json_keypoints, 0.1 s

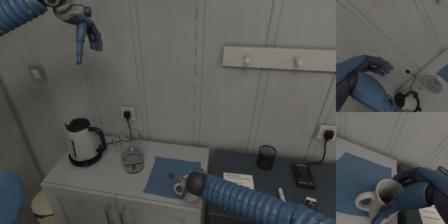R 627 -307 78, 18 31 -94, 96 -28 9, 87, tips 16 -5 142, 24 97 142, 6 98 143, -11 93 138. L 632 45 662, 0 0 -100, -100 0 0, 116, tips 15 27 139, 23 -111 142, 6 -111 142, -10 -112 137. Camera -113 -409 949, 82 20 -54, 22 -98 -3
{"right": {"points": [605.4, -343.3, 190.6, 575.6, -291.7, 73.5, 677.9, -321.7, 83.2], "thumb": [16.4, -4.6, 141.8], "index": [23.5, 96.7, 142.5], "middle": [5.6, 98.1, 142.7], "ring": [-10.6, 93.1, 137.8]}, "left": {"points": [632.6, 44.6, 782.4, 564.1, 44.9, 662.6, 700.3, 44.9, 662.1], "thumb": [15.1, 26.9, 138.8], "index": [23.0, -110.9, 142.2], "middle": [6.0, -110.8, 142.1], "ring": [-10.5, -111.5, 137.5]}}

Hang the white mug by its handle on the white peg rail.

{"right": {"points": [606.3, -345.3, 211.0, 583.2, -293.3, 95.7, 671.1, -320.0, 102.9], "thumb": [15.5, 19.4, 142.8], "index": [21.6, 67.3, 139.4], "middle": [6.4, 76.9, 140.4], "ring": [-10.0, 86.5, 137.5]}, "left": {"points": [632.5, 44.8, 782.5, 564.2, 44.9, 662.6, 700.4, 44.9, 662.3]}}
